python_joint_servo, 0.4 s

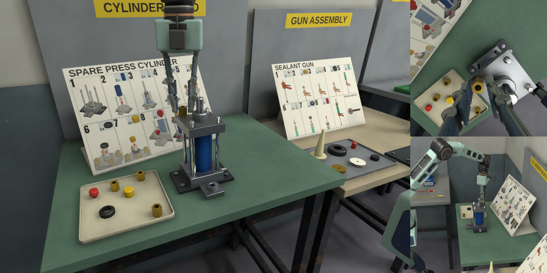R joints -8 40 27 83 -19 62 -114, 542 241 205, 0 1 -100, -47 -88 -1, 25. Torso joints 388. Base. Camera -9 458 400, 80 -40 -44, -45 -89 -1
arm.servo_j([-0.131, 0.693, 0.468, 1.442, -0.325, 1.082, -1.991])
arm.gripper.move(0.025)
torso.move(0.388)
base.move(0.000, 0.000, 0.000)

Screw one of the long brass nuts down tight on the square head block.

arm.servo_j([-0.134, 0.690, 0.466, 1.444, -0.325, 1.082, -1.984])
arm.gripper.move(0.013)
